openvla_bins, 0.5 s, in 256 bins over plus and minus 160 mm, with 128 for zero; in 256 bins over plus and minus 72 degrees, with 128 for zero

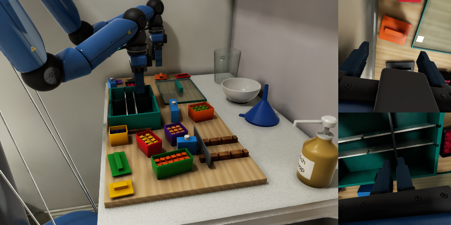R -101 -84 929, 2 89 45, -21 -44 87, 14. L -55 -236 1218, 2 89 45, 18 44 -88, 94. Base. Camera 445, -2 -89 -45

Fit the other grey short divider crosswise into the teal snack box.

178 151 64 127 80 104 26 128 128 128 128 128 128 255 128 128 128
